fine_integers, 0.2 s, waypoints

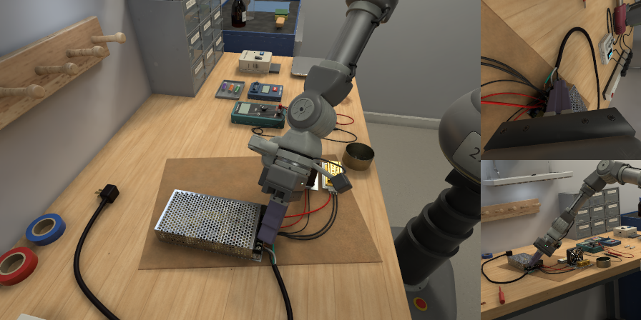R 663 -143 943, 62 33 -71, 66 27 70, 0. Camera 835 38 1360, -39 -61 -69, -84 55 -1
66299,-14254,94300,14262,21798,9354,0

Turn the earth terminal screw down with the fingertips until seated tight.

64920,-14535,96300,14259,21796,9415,4000
